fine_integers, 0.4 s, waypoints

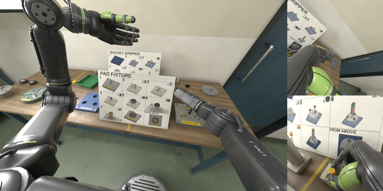R 655 92 933, -13 74 -66, 97 22 5, 6, tips 17 30 124, 16 58 125, 7 43 71, -10 40 64, -21 39 57. L 482 114 1374, 10 -99 -7, -90 -11 42, 96, tips 15 12 123, 21 -106 124, 4 -106 125, -13 -107 122, -28 -104 102. Base. Head 10 44. Camera 105 16 1430, 71 13 -69, 17 -98 0
65499,9239,93285,-14851,-18981,-7298,558,1699,3000,12411,1592,5784,12543,670,4332,7114,-971,3983,6351,-2092,3901,5741,48169,11433,137443,14946,-8561,9323,9600,1504,1197,12309,2111,-10564,12424,396,-10617,12530,-1256,-10691,12154,-2815,-10436,10223,0,0,0,1746,7602

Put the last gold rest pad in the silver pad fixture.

65534,9042,94885,-14868,-18989,-7318,0,1573,3452,12308,1682,5390,12443,672,4344,6690,-964,4038,5926,-1996,3901,5487,48146,11355,137452,14952,-8573,9328,9600,1502,1195,12310,2112,-10563,12425,396,-10616,12531,-1257,-10692,12153,-2816,-10435,10223,-10,-44,-1,1738,7600
